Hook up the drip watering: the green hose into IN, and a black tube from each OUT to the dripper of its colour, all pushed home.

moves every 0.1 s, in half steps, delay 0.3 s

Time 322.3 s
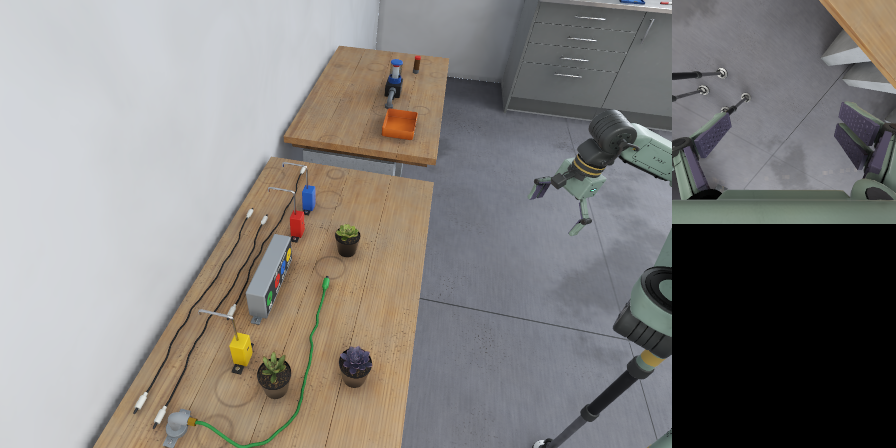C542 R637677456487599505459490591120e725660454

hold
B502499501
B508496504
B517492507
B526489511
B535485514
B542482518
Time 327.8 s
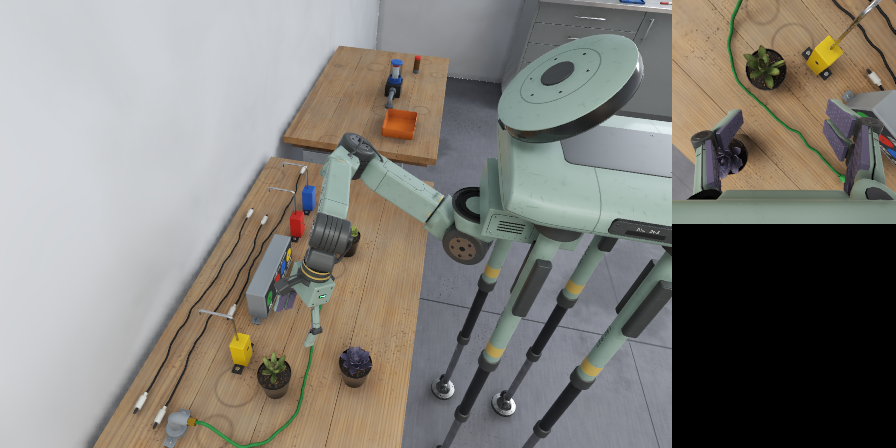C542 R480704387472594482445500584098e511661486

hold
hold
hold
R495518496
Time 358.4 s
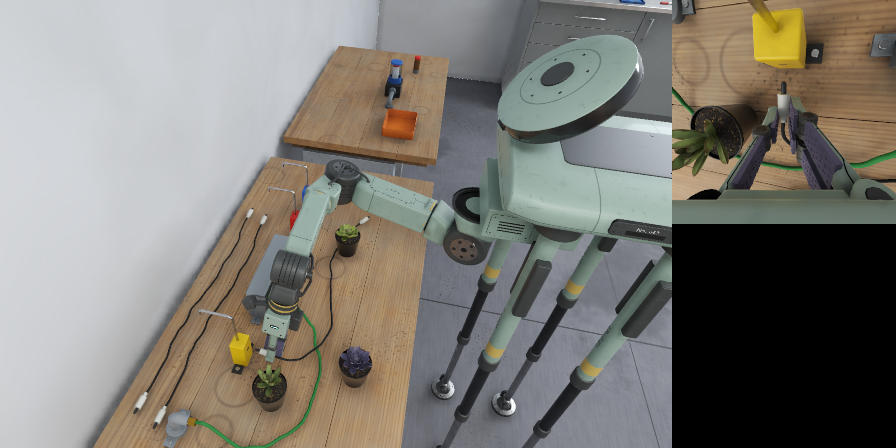C542 R467727390486596475521528594012e507682490

R487500502
R487500502
R487500502
R489500503
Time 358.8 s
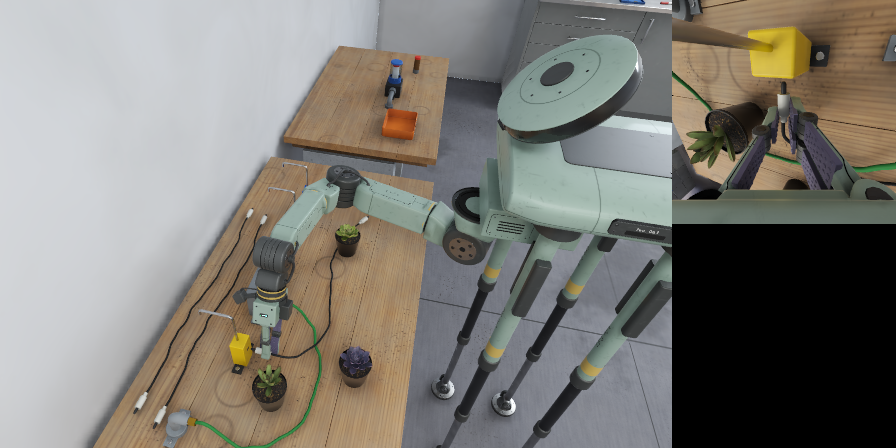C542 R465727391491594467522534591012e508686492

hold
R493500502
hold
hold
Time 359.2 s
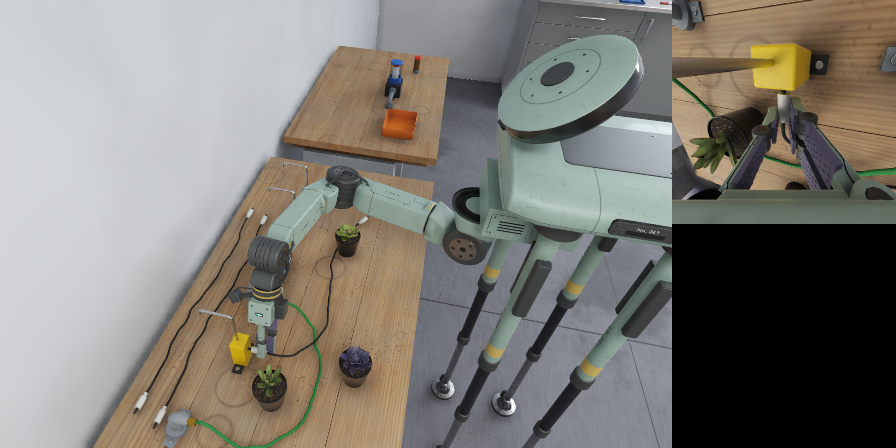C542 R463727392492594467521534592012e508686491

R486500504
R482500505
R477500506
R473502507
R469502507
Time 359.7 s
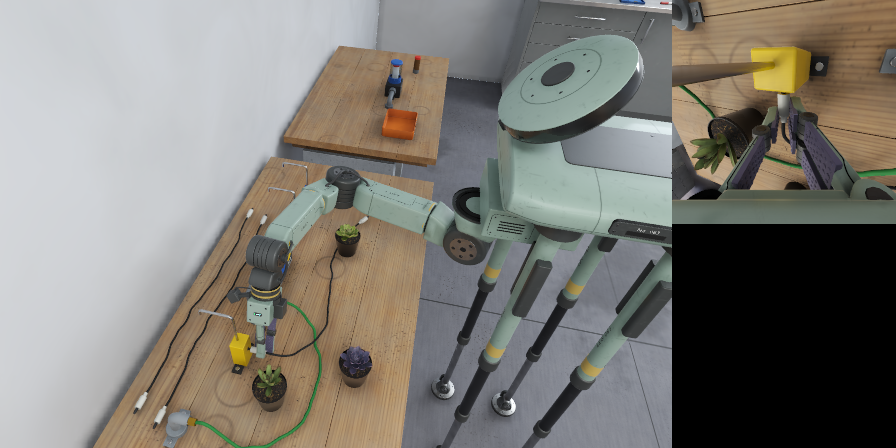C542 R462727392493594467521534592012e507686491

R464502508
hold
hold
R480502505
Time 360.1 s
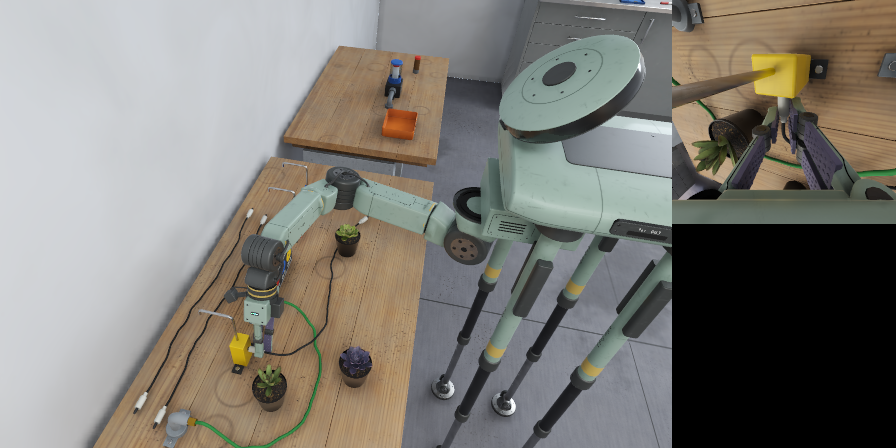C542 R462727392495594467521533592012e507686490

R489502503
R495502503
R502502501
R502500501
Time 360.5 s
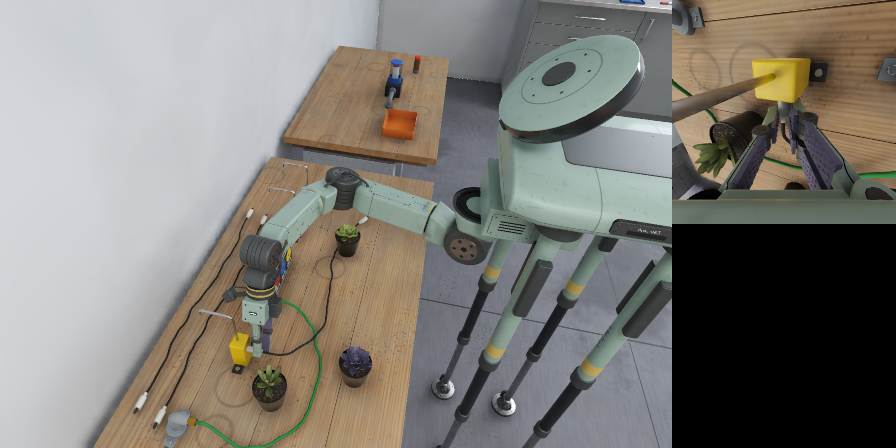C542 R461727392493594467521534592012e507686490

hold
hold
R501496502500500500516
R501490504
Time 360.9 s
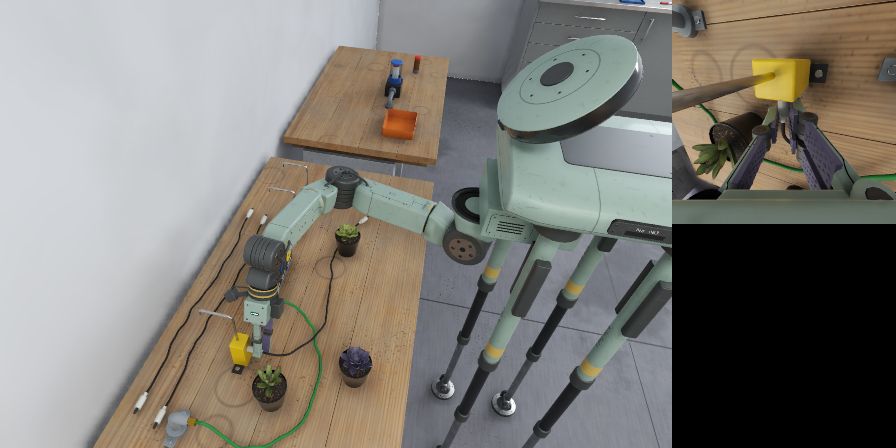C542 R461727392491594467521534591012e507686491

R505472510
R512452516500504500500
R518428524501514498500e512468516
R523408534501526496500
R524404538503532497500
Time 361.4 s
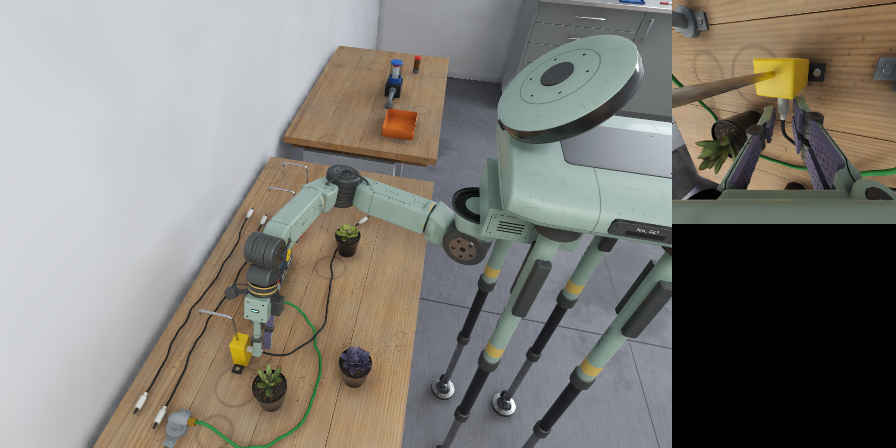C542 R462721394491594467522534591028e508683493

R524406545506534500500
R530422555508534500500
R535438566508536502500
R540456576507536504500
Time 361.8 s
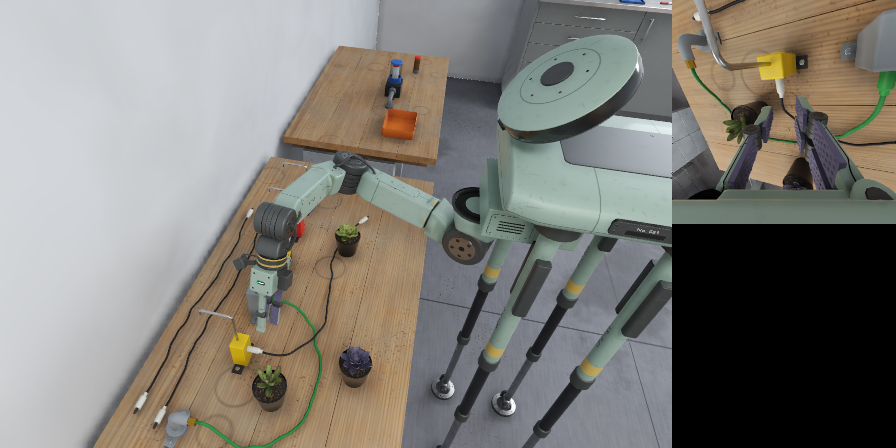C542 R467702402485595471542532585028e513671497

R543470581509536505500
R542482583509538505500e560472553
R542490583507538504500e559480548
R544494586505538504500e566484553
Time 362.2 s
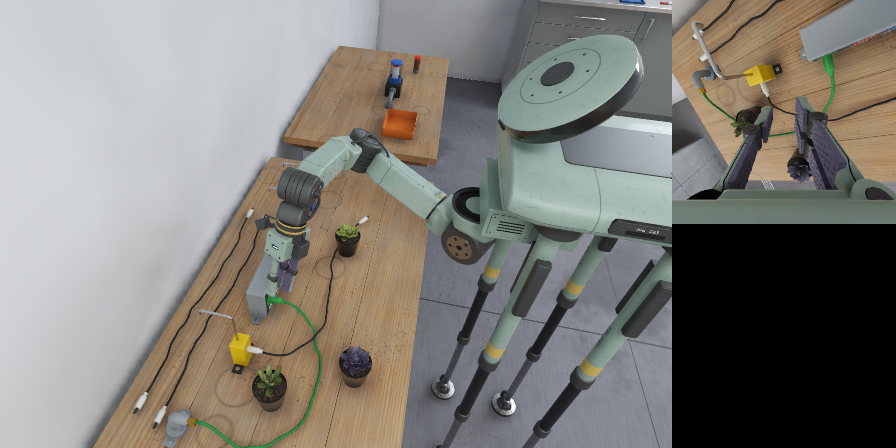C542 R474692416477595481560530574028e525661507

R546496586504538501500e568488551
R544500584502538501500e569496549
R544502584499536498500
R546502586497538497500
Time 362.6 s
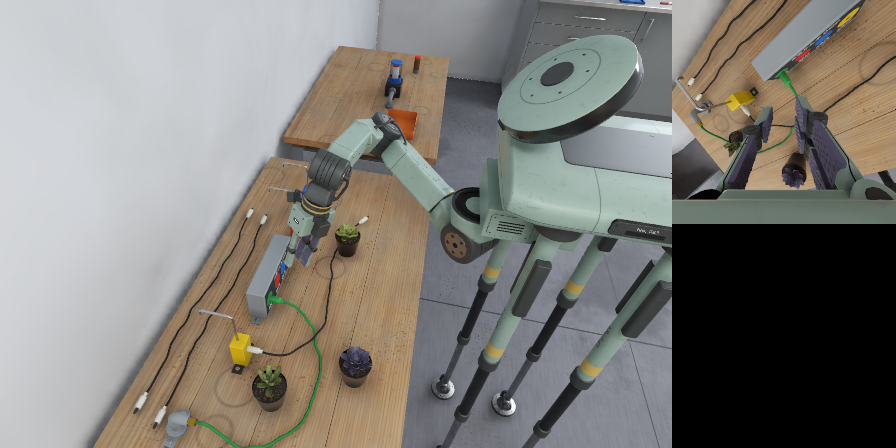C542 R485689436469595494579529553028e539657519

R546500584497538497500
R546500584497538497500
R546500586497538497500e581516536
R546500586499538498500e580518532
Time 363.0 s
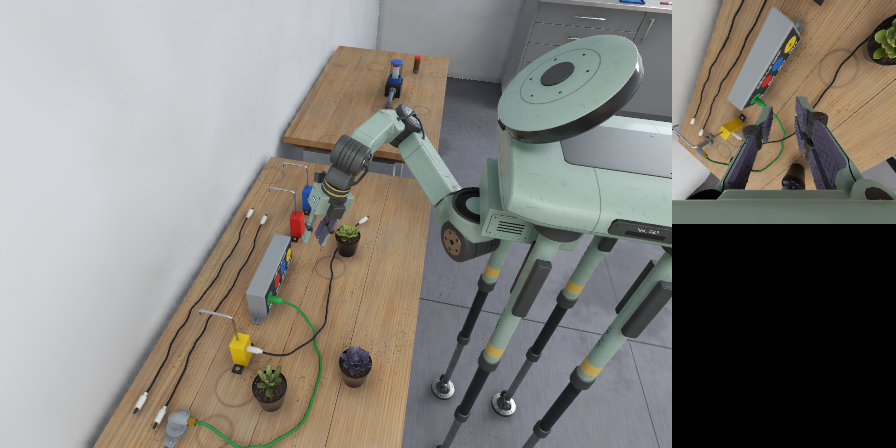C542 R493689451469595500590530532028e555658529

R544502584501538498500e583506522
R544500586501538498500e605482510
R546502586502538499500e607482504
R548508585503538497500
